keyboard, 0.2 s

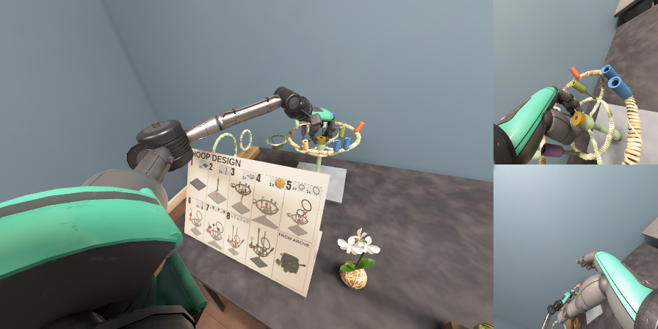R 432 -14 0, -58 -4 81, 81 5 58, 96, tips 15 -12 123, 21 106 124, 4 106 125, -13 107 122, -28 104 102. L 214 320 554, 13 97 21, -93 19 -31, 21, tips 14 -27 124, 25 -62 126, 7 -63 125, -11 -43 56, -22 -42 51. Base. Head 48 28. Camera 521, -9 57 81, 99 15 0

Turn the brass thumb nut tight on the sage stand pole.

L> e6 x15
